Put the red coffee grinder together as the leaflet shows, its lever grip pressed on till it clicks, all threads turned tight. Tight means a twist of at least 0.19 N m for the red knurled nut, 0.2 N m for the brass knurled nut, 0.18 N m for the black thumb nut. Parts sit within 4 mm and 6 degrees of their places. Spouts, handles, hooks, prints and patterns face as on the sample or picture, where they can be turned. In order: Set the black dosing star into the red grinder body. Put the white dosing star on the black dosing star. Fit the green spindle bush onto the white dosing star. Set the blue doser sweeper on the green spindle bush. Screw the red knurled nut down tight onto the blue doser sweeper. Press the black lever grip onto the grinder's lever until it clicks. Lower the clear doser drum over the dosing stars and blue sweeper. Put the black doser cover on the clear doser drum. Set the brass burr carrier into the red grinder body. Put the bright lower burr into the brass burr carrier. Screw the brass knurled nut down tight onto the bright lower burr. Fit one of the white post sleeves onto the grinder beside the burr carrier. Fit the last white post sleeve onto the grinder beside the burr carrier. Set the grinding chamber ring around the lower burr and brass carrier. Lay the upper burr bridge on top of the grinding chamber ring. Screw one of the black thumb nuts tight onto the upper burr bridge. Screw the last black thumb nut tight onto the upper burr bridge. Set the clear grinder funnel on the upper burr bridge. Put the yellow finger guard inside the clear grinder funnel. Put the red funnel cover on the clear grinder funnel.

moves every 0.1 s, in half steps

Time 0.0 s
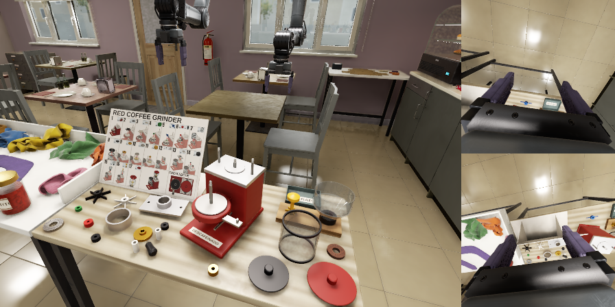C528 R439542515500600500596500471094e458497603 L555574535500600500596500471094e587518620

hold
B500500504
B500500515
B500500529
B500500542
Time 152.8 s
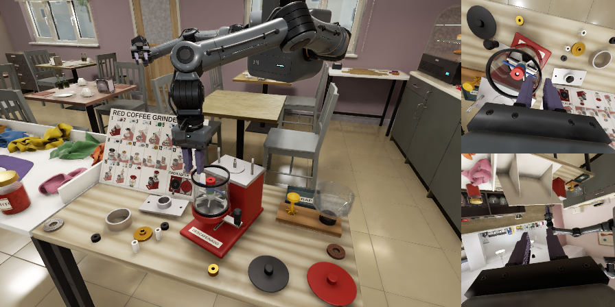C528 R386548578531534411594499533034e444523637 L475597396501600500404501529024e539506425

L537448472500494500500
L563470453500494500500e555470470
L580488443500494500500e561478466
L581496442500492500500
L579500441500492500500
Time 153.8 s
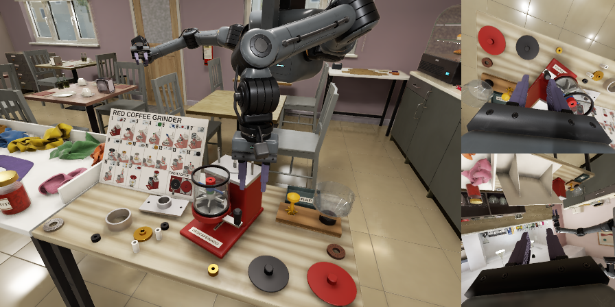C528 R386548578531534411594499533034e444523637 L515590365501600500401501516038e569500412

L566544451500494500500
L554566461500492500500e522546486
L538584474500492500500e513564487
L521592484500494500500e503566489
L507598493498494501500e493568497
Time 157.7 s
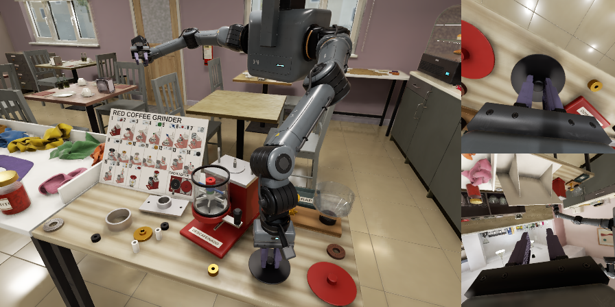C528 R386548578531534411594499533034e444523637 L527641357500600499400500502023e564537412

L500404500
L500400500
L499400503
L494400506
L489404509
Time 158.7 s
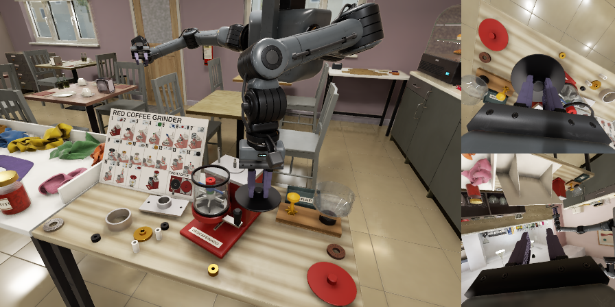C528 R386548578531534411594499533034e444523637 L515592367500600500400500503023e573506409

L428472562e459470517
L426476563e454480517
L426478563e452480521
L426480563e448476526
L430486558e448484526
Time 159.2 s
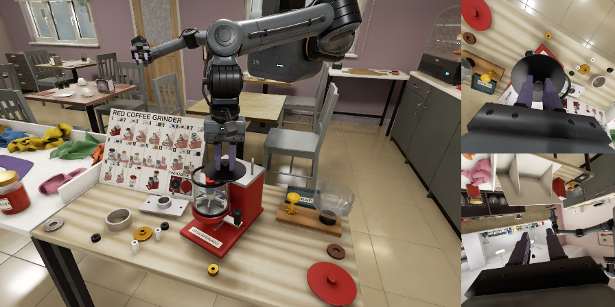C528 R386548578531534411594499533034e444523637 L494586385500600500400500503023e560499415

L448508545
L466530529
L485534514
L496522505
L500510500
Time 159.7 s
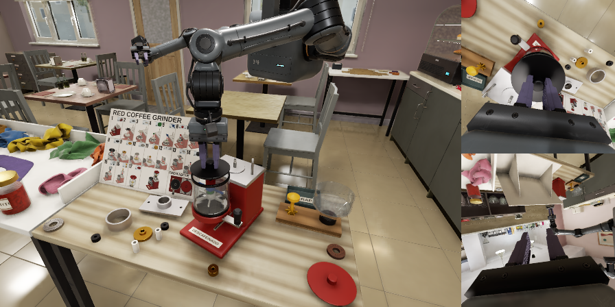C528 R386548578531534411594499533034e444523637 L486591392500600500400500502023e553502418

L501502497
hold
hold
L500500500
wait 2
L500502500
L498506501
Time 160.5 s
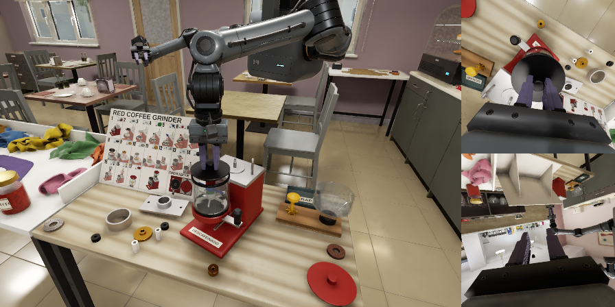C528 R386548578531534411594499533034e444523637 L486591392500600500400500503023e553502418

L498508501
L500508500
L500508500
L500508500
L500508500
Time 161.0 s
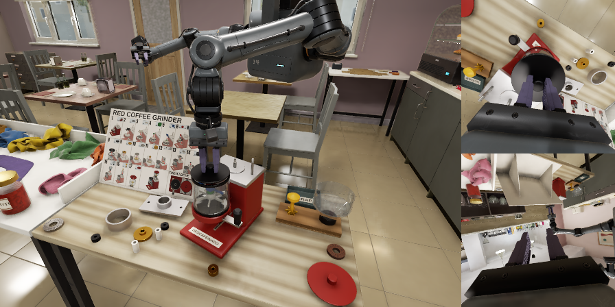C528 R386548578531534411594499533034e444523637 L486594392500600500400500503023e552503417

L500508500
L500506500500500500511
hold
L500500500
hold
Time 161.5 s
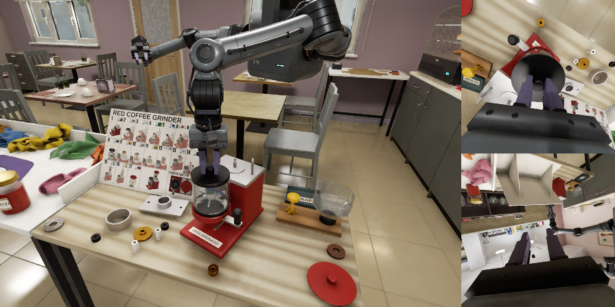C528 R386548578531534411594499533034e444523637 L486595392500600500400500503031e552504417

hold
hold
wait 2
L500490500
L500480500
L500468500
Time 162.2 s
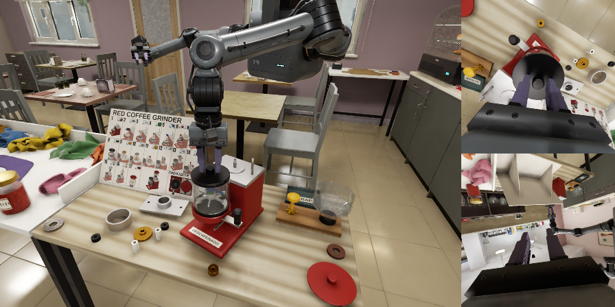C528 R386548578531534411594499533034e444523637 L486594392500600500400500503034e553503417

L500460500
L500466500
L500478500
L500490500
hold
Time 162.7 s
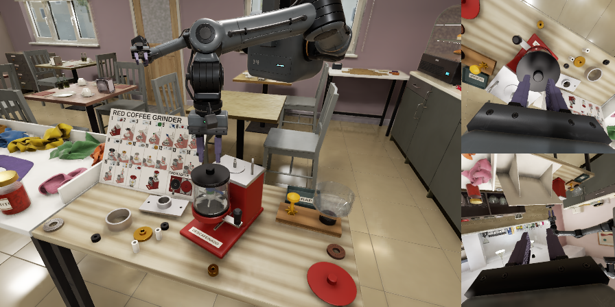C528 R386548578531534411594499533034e444523637 L486586392500600500400500503034e553499418

hold
hold
B500499504
B500496511
L500500500 B499493519
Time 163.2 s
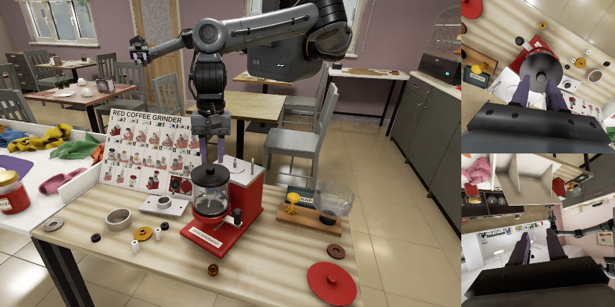C528 R385548575533534412594499535034e442523636 L489586391500600500400500500034e554499419

B499491527
B499489534
B498486541
B498484547
B499482554
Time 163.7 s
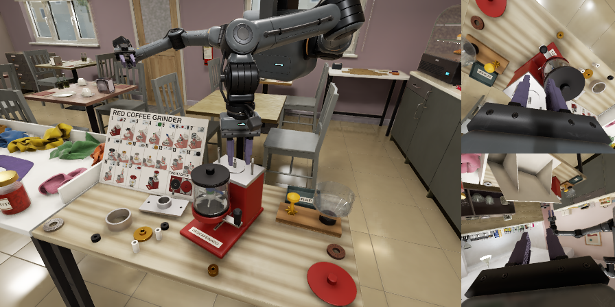C528 R377548554546534418587499549034e426523624 L508586389500600500401500485034e568499425

B499480559
B498479564
B498477568
B498476573
B498475576
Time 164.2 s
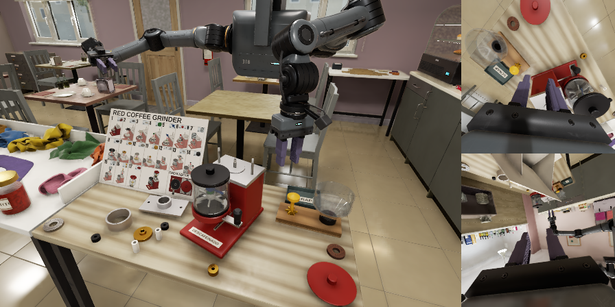C528 R372548520564534431573499568034e401523598 L538586390500600500407500462034e589499440

B499474578
B499473579
B498473580
B498473581
B498473581
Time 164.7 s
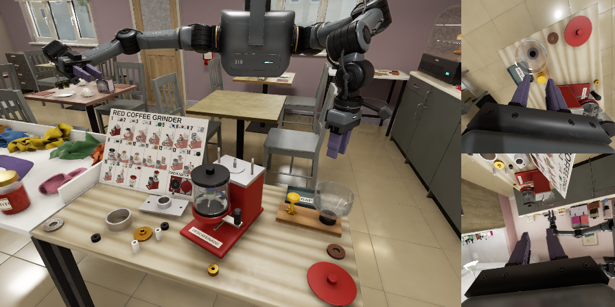C528 R378548471584534457546499589034e381523558 L578586404500600500425500433034e608499466

B498473579
B499474577
B499475574
B498476571
B498478567
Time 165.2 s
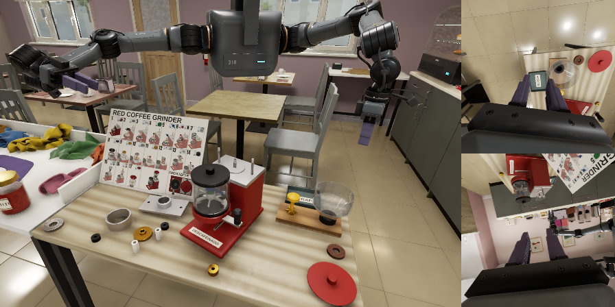C528 R397548433592534483519499598034e374523516 L607586426500600500448500415034e618499494

B498479562
B499481556
B499483550
B499485544
B499488538
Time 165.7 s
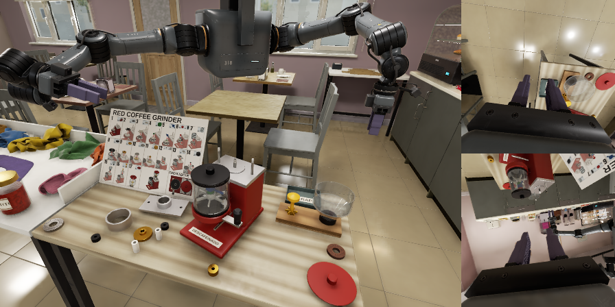C528 R415548410594534501499499600034e377523486 L623586445500600500466500406034e620499516

B499490531
B499493523
B500496515
B501499507
hold
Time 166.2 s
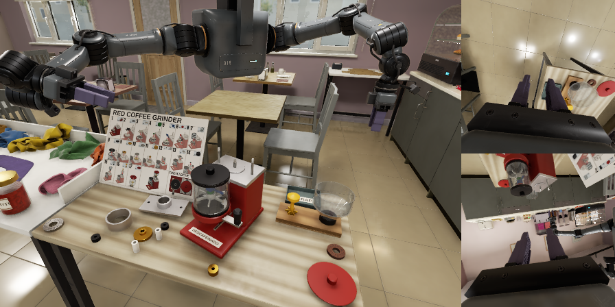C528 R423548403594534507492499600034e380523475 L628586452500600500472500404034e620499524

hold
hold
R500502500 L500502500
R500512500e500512500 L500512500e500512500
R500528500e500528500 L500528500e500528500
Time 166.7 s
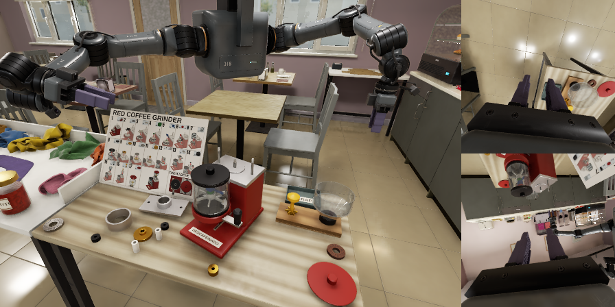C528 R423550403594534507493499600034e380524475 L628588452500600500472500404034e620500524

R500542500e500538500 L499542503e500540500
R500548500e500540500 L500548500e500544500
R500546500e500540500 L502546499e500544500
R500538500e500540500 L500540500e500540500
R500528500e498540501 L500528500e499534503
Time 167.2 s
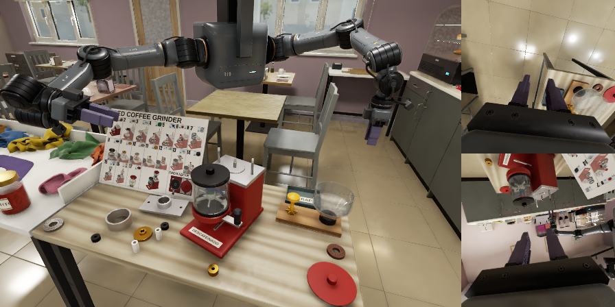C528 R423562404594534507493499600034e381535474 L628599452500600500472500404034e620512524

Re498524501 L500512500
hold
hold
hold
hold
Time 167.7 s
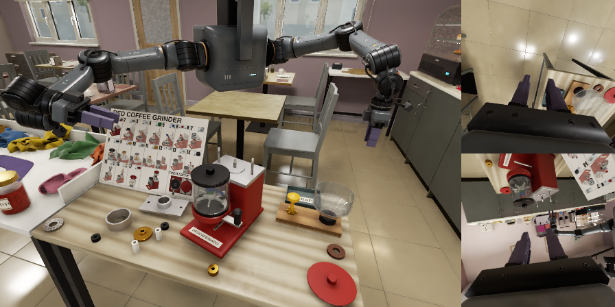C528 R423563404594534507493499600034e380538475 L628600452500600500472500404034e620514524

R500490500
R500474500
R500452500
R500438500
R500456500
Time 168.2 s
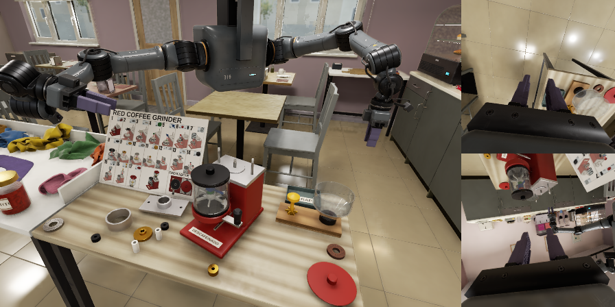C528 R423553404594534507493499600034e380537475 L628601452500600500472500404034e620514524

hold
hold
hold
hold
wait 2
Re497494502
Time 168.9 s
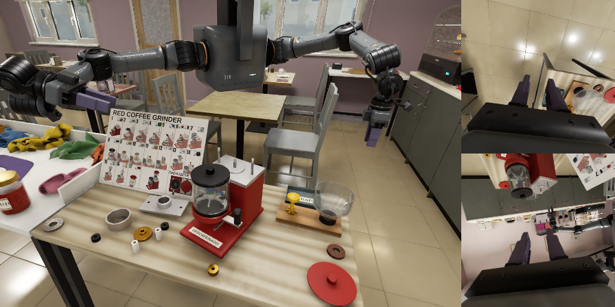C528 R423552404594534507493499600034e380537475 L628601452500600500472500404034e620514524

hold
hold
hold
hold
Re499502503
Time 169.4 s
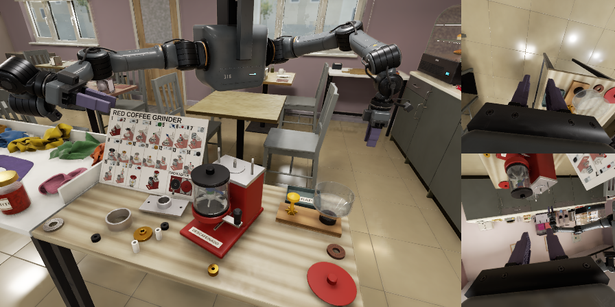C528 R423552404594534507493499600034e380536476 L628601452500600500472500404034e620514524

Re499500503
Re499498503
Re499496503
Re499496503
Re499496503
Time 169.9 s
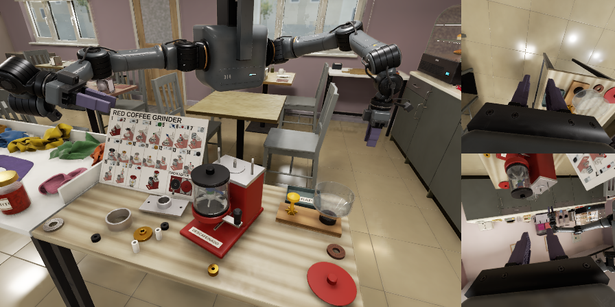C528 R423552404594534507493499600034e380536476 L628601452500600500472500404034e620514524

Re499496503
Re499496503
Re498474508
hold
Re496462509
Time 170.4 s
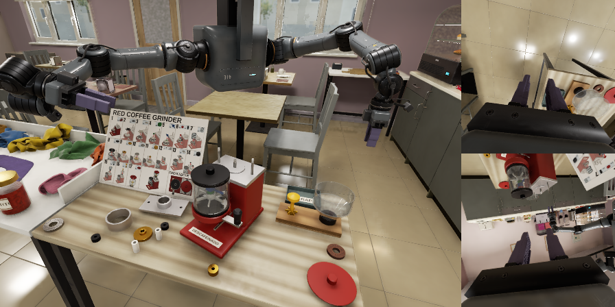C528 R422552404594534507493499600034e379534477 L628601452500600500472500404034e620514524

Re495458510
Re495458510
Re496468512
Re496474512
Re496476512
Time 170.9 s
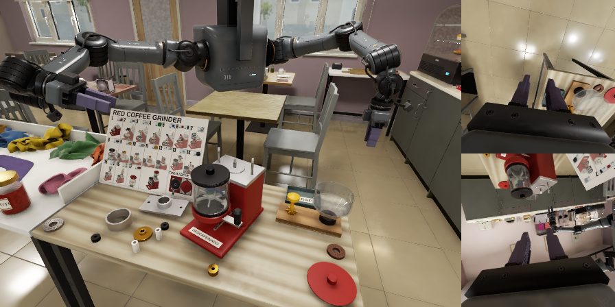C528 R423551404594534507492499600034e378525480 L628600452500600500472500404034e620514524

Re497478514
Re497480514
Re497480514
Re496482512
Re497486511
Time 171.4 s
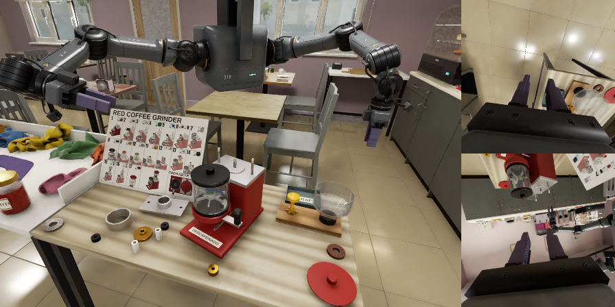C528 R423551404594534507492499600034e377519483 L628601452500600500472500404034e620514524

Re497486511
R500500500500500500503
R501496497500500507500e505472504
R506496494498498515500e515452498
R509524492498496523500e525444484
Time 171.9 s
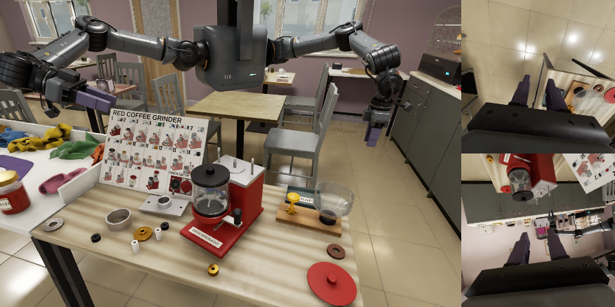C528 R423552403591541508491500600037e378513484 L628601452500600500472500404034e620514524

R510564489498496530500
R511586488497496533500
R511594488495496534500
R510596489495496534500
R508596490496496535500
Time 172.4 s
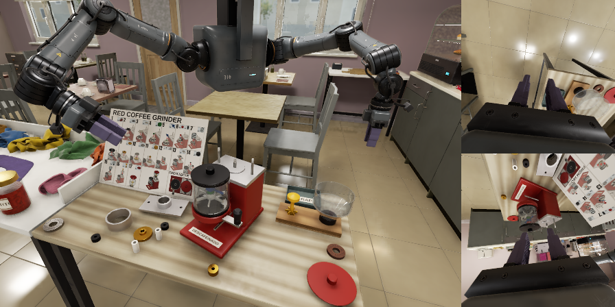C528 R426573400576565510488499599037e392498472 L628601452500600500472500404034e620514524

R507598489496496535500
R508596486495496536500
R509594487494496535500
R507594489494496535500
R507594489494496535500
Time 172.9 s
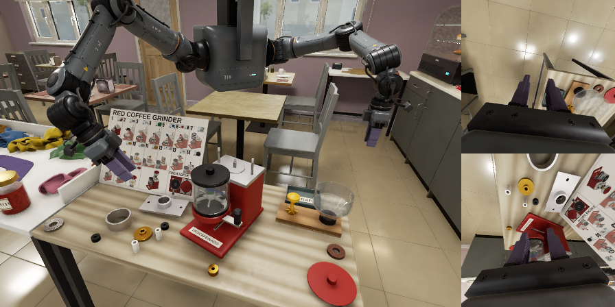C528 R428600396549586509484499599037e413494456 L628601452500600500472500404034e620514524

R506592487492496536500
R508590486492496536500e559518465
R506590487492496533500e541528472
R504590488492496533500e537536472
R504588488491496534500e536542470
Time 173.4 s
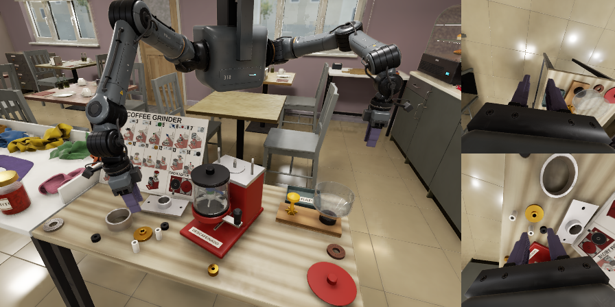C528 R430629392515599504479499598037e429502446 L628601452500600500472500404034e620514524

R505578490490496530500e527542476
R502566492493498523500e516544480
R498548497497498514500e504536488
R497532499499500506500e494526494
R499518498e493516497
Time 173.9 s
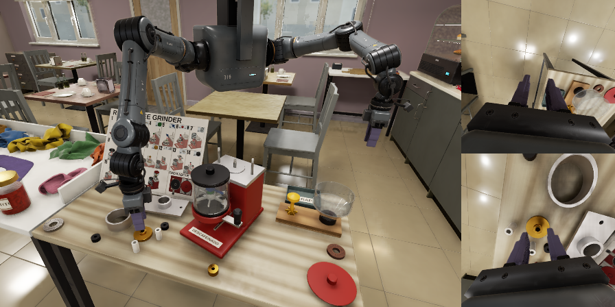C528 R430644391500600501477500597037e432513441 L628601452500600500472500404034e620514524

Re497506499
hold
hold
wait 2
R500504500 L500504500
R500516500e500516500 L500516500e500516500
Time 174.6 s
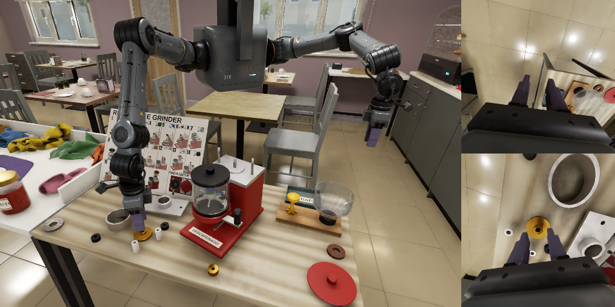C528 R430644391500600500477500597037e432514441 L628601452500600500472500404034e620514524

R500528500e500528500 L500528500e500528500
R499528503e498528501 L498528501e500530500
R500516500e498516501 L500514500
hold
hold
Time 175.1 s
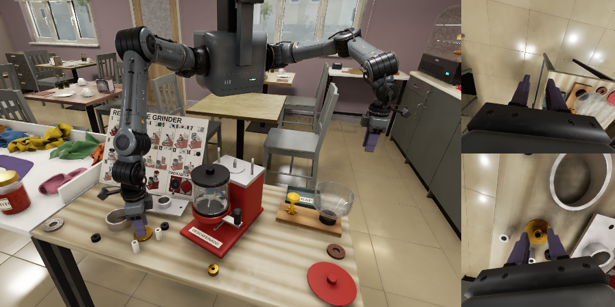C528 R430649391500600500477500597037e432519441 L628606452500600500472500404034e620520524

R500500500
hold
hold
R500504500
R500510500498498501500e496510498
R500514500e492514498
